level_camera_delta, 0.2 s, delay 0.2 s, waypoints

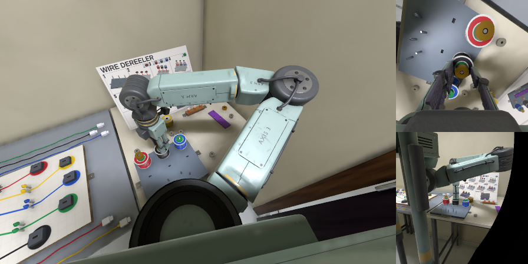R -152 462 279, 0 100 0, -84 0 54, 38. Base. Head -10 54. Camera 1338, 0 81 59, 100 0 0

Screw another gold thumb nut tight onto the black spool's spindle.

R500500499500471500480 B500500500 E505499
